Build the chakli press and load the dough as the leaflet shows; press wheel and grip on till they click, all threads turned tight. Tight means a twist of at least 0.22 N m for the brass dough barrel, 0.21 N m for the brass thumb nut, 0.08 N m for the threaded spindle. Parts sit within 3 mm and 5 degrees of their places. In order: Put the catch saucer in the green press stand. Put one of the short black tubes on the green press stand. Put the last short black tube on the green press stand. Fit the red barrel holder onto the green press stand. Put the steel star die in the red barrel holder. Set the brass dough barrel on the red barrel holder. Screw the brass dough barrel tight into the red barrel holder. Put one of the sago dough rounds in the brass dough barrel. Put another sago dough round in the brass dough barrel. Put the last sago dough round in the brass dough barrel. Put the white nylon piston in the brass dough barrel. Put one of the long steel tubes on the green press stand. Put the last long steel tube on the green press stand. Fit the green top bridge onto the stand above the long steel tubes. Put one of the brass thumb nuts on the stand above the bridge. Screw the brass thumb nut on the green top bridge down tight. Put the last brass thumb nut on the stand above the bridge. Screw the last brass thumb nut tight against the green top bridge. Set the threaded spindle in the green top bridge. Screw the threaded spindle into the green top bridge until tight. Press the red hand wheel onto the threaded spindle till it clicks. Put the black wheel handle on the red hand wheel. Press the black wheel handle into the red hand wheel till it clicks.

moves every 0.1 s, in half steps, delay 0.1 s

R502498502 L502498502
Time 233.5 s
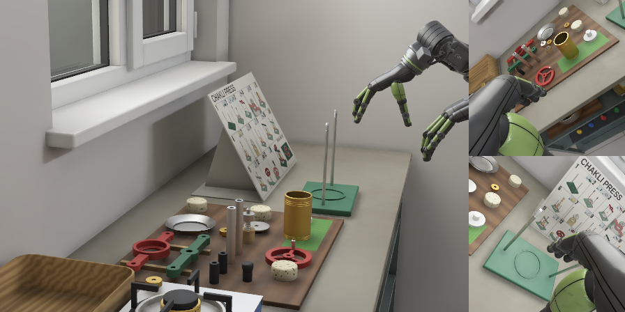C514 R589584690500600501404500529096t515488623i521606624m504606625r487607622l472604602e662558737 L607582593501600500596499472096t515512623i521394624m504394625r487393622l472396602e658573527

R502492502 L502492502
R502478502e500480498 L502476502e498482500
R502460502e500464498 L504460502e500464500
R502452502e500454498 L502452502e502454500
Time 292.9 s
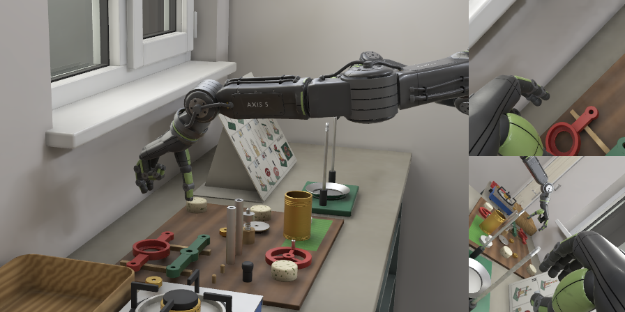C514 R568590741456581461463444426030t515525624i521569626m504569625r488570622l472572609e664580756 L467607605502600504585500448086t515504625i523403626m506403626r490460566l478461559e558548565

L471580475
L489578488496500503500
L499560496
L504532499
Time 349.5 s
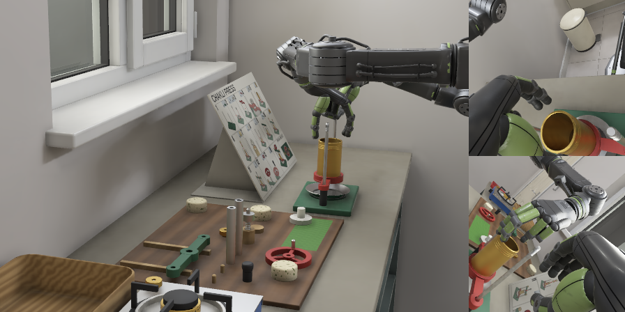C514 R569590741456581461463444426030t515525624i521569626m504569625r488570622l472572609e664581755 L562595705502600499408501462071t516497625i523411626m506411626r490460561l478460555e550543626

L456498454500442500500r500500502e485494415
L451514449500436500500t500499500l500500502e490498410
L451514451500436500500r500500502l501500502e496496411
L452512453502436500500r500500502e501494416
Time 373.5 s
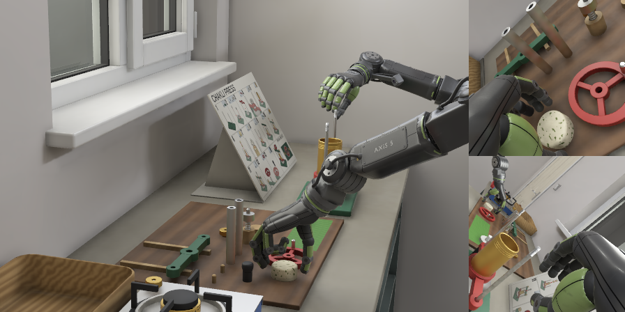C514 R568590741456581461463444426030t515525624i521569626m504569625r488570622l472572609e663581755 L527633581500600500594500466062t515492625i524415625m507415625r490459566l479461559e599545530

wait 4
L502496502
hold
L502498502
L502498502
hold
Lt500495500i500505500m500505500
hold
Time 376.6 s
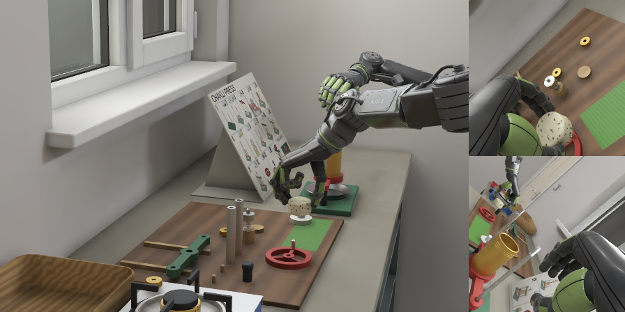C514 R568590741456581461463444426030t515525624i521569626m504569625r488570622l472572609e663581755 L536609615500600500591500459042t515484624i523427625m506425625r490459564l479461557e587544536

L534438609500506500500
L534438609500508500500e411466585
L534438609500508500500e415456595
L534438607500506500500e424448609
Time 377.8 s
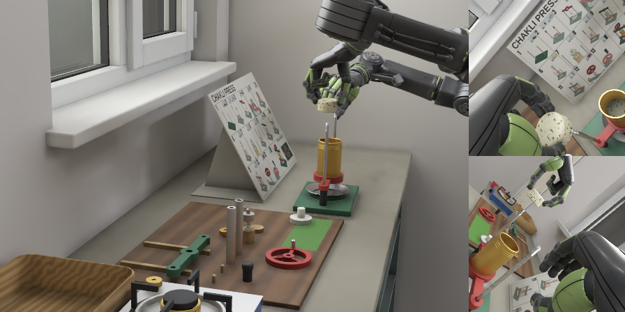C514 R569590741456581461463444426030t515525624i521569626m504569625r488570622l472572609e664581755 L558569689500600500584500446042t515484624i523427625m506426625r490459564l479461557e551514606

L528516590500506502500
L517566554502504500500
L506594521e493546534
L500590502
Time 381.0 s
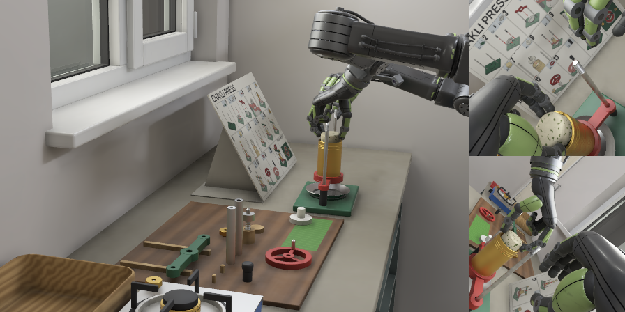C514 R569590741456581461463444426030t515525624i521569626m504569625r488570622l472572609e664581755 L562598706501600500582499443042t515484624i523427625m506426625r490459564l479461557e550529623

hold
L502498498500502500500t500499500i500501500e503494504
Lt501500500i500501500m500501500
L502496498500502500500t500502500i500498500m500498500
L502492498500502500500t500504500i500495500m500495500
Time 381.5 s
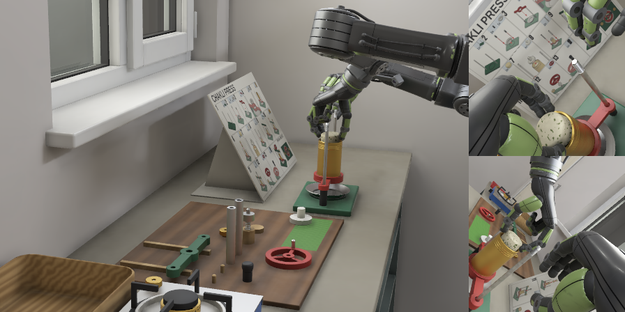C514 R569590741456581461463444426030t515525624i521569626m504569625r488570622l472572609e664581755 L562598705501600500582499442043t516484624i523427625m506426625r490459564l479461557e550528623

L500478498500500500500t499506500i500492500m500493500r500500501l500500501
L502458498500498500500t500504500i500493500m500494500
L502434498500496500500r500500502
L500416492500498500500i500498500l500500501
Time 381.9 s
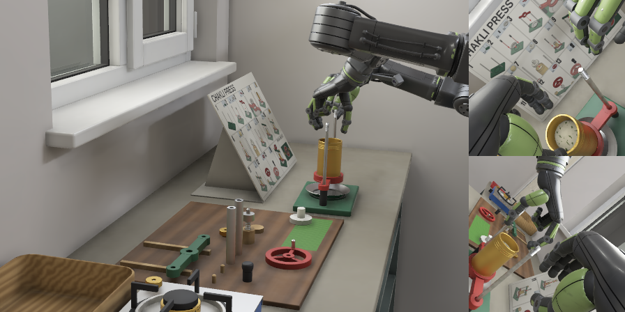C514 R569590741456581461463444426030t515525624i521569626m504569625r488570622l472572609e664581755 L562589705501600500582499443056t515489624i523419625m506418625r490459565l479461558e550524622

L487420466500504500500e501460453
L473438436500508500500t500499500e496470419
L459470408500508500500e492496391
L454500391500510500500e497518372
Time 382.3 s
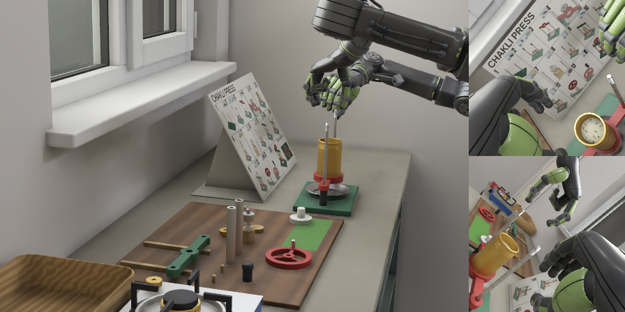C514 R569590741456581461463444426030t515525624i521569626m504569625r488570622l472572609e664581755 L557577697501600500580499441056t515489624i524418625m506418625r490459566l478461559e550518612

L450514384500510500500e507528364
L450516386498510502500
L452526391498510502500
L457542400498510500500
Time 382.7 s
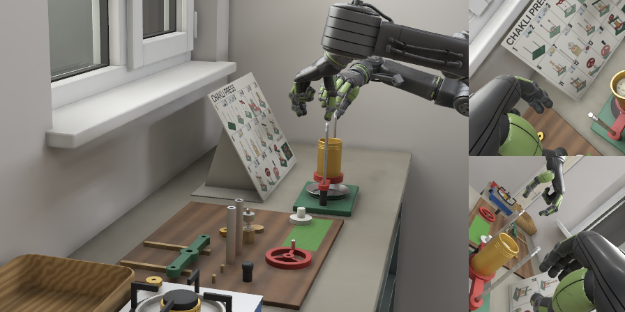C514 R569590741456581461463444426030t515525624i521569626m504569625r488570622l472572609e664581755 L546580672500600500576500435055t515488624i524418625m506418625r490459566l478461559e552523583

L466572421500508500500
L477598447
L489614476e502532491
L497614495498500500500
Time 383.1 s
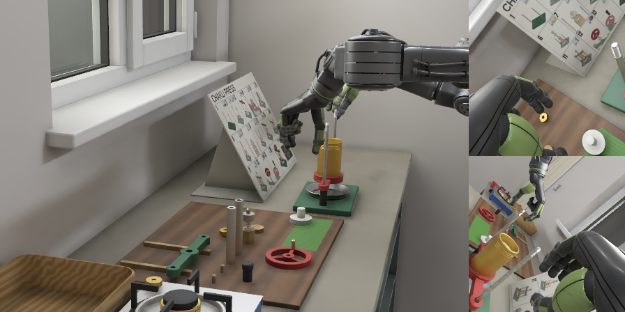C514 R569590741456581461463444426030t515525624i521569626m504569625r488570622l472572609e663581755 L539601657500600500573500431055t515488624i524418625m506418625r490459566l478461559e558536564

L502604502
L502588500
L504566499
L504544499
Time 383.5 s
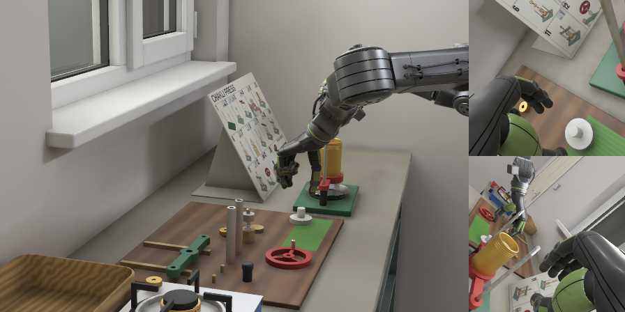C514 R568590741456581461463444426030t515525624i521569626m504569625r488570622l472572609e663581755 L539619657501600499572499431055t515488624i524418625m506418625r490459566l478461559e556541568

L502522500
hold
hold
hold
hold
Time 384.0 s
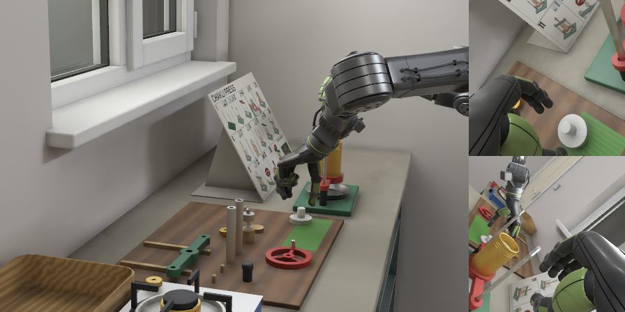C514 R569590741456581461463444426030t515525624i521569626m504569625r488570622l472572609e664581755 L540624657500600500572499431055t515488624i524418625m506418625r490459566l478461559e555544569

hold
L502498502
hold
L502496502
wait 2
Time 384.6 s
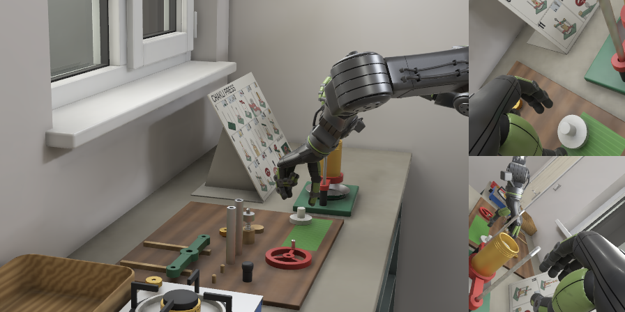C514 R569590741456581461463444426030t515525624i521569626m504569625r488570622l472572609e664581755 L540624657500600500573499431055t515488624i524418625m506418625r490459566l478461559e555544570

L507506505t500494500i500506500m500506500
L512516508502500502500t500498500i500501500m500501500
L511524506t500493500i500503500m500502500r500500499l501500499
L509526504t500496500i500505500m500504500r499500500l501500501
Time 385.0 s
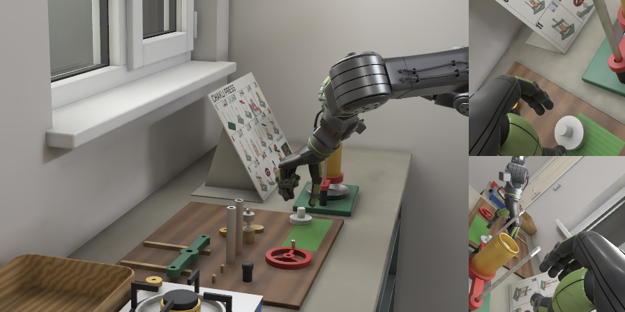C514 R569590741456581461463444426030t515525624i521569626m504569625r488570622l472572609e664581755 L541625658500600500573500431049t515485624i523422625m506421625r490459566l478461559e555545571

L505524503i500505500
L502518502t499497500i500504500m500504500r500500501
L502508500t499496500i500504500m500504500
Lt499500500i500500501m500500501
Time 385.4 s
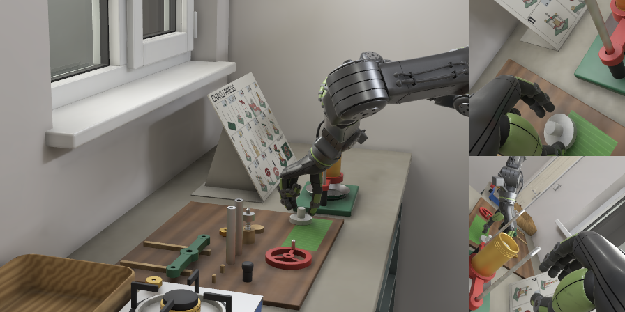C514 R568590741456581461463444426030t515525624i521569626m504569625r488570622l472572609e664581755 L541631659500600501572501431041t515481624i524426625m506425625r490459566l479461560e554548573

Lt500496500i500502500m500502500r500500499l500500499
Lt500499500m500502500r500501500
Lt501496499i500503499r500500499
Lt500496500i500505500m500505500r499500500
Lr499500500l500500501
Li500504500m500505500
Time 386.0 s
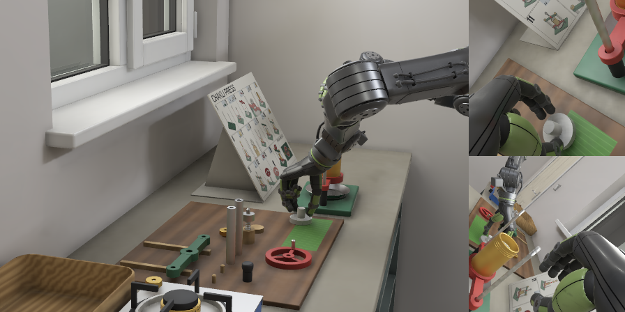C514 R569590741456581461463444426030t515525624i521569626m504569625r488570622l472572609e664581755 L541631659500600501573501431031t515476624i524430625m506429625r490460566l479461559e554548573

Lt500497500i500505500m500505500
Lt500496500i500505500m500505500r501500500
Lt500496500i500504500m500505500
Lt500496500i500505500m500505500
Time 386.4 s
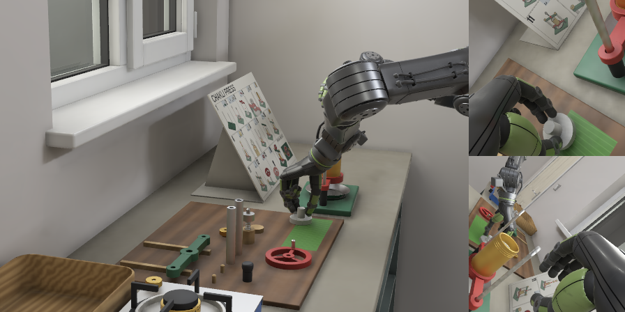C514 R569590741456581461463444426030t515525624i521569626m504569625r488570622l472572609e664581755 L541631659500600501573501431022t515472624i524436625m506436625r490460566l478461560e554548573

Lt500496500i500505500m500505500
Lt500496500i500505500m500505500
Lt500501500i500505500m500505500
Lt500498499i500501499m500501499
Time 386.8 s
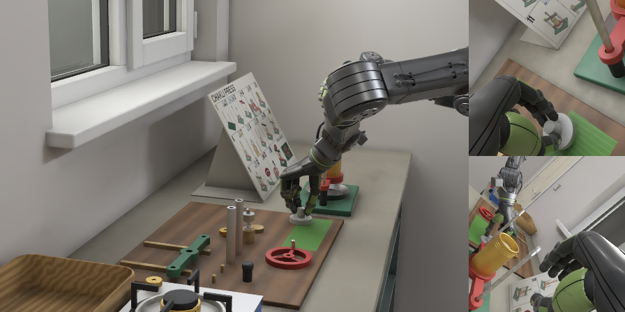C514 R569590741456581461463444426030t515525624i521569626m504569625r488570622l472572609e664581755 L541631659500600501573501431013t515469625i524441626m506441626r490460566l479461560e554548573

Lt500492498i499502499m500502498r500500498l500500498
Lt501488497i499502499m500502498r500500497l501500497
L502496500t501490498
L502484500i499505499m500505499r500500497l501499497e498486500
